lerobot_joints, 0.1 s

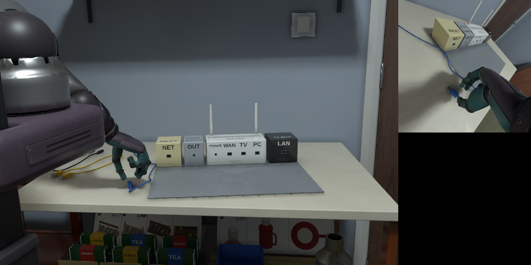R joints -59 68 -41 129 -1 -18 89, 417 20 44, 5 5 -100, 72 -69 0, 25, tips 15 27 124, 23 67 125, 6 67 125, -10 41 66, -21 39 60. Torso joints 775. Base. Camera -450 -489 386, 92 32 -23, 33 -94 -3
{"j1.pos": -58.6, "j2.pos": 67.6, "j3.pos": -40.8, "j4.pos": 129.4, "j5.pos": -1.2, "j6.pos": -17.7, "j7.pos": 89.1, "grip.pos": 26, "thumb_x.pos": 15.1, "thumb_y.pos": 27.1, "thumb_z.pos": 124.2, "index_x.pos": 23.4, "index_y.pos": 66.8, "index_z.pos": 125.4, "middle_x.pos": 6.4, "middle_y.pos": 67.2, "middle_z.pos": 125.5, "ring_x.pos": -9.9, "ring_y.pos": 40.6, "ring_z.pos": 65.9, "little_x.pos": -21.1, "little_y.pos": 39.4, "little_z.pos": 59.7, "t1.pos": 774.8, "forward.pos": 0.0, "left.pos": 0.0, "turn_left.pos": 0.0}

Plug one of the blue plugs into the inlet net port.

{"j1.pos": -57.6, "j2.pos": 68.5, "j3.pos": -41.3, "j4.pos": 130.8, "j5.pos": -4.4, "j6.pos": -23.2, "j7.pos": 87.9, "grip.pos": 26, "thumb_x.pos": 15.1, "thumb_y.pos": 26.9, "thumb_z.pos": 124.2, "index_x.pos": 23.4, "index_y.pos": 67.1, "index_z.pos": 125.4, "middle_x.pos": 6.3, "middle_y.pos": 67.1, "middle_z.pos": 125.7, "ring_x.pos": -9.9, "ring_y.pos": 40.6, "ring_z.pos": 65.7, "little_x.pos": -20.8, "little_y.pos": 39.4, "little_z.pos": 59.8, "t1.pos": 774.8, "forward.pos": 0.0, "left.pos": 0.0, "turn_left.pos": 0.0}
